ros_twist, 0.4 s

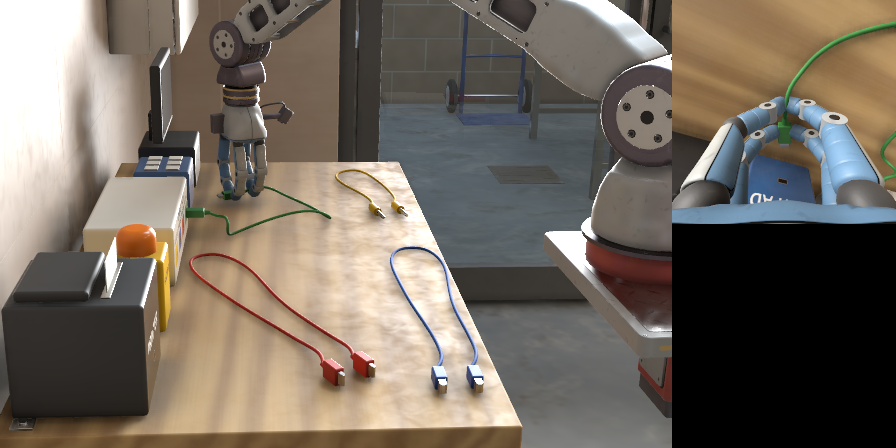R 797 -503 22, 0 -1 -100, -34 94 0, 0, tips 19 -3 146, 18 6 146, -18 13 146, -18 -12 146. Base. Camera 846 1181 536, -12 -94 -32, -99 12 1

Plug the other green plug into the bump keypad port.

twist: {linear: {x: -0.001, y: -0.001, z: 0.050}, angular: {x: 0.00, y: 0.00, z: 0.00}}
gripper: {position: 0.000}
thumb: {thumb_x: 0.000, thumb_y: 0.000, thumb_z: 0.000}
index: {index_x: 0.000, index_y: 0.000, index_z: 0.000}
middle: {middle_x: 0.000, middle_y: 0.000, middle_z: 0.000}
ring: {ring_x: 0.000, ring_y: -0.001, ring_z: 0.003}
cmd_vel: {linear: {x: 0.000, y: 0.000}, angular: {z: 0.000}}
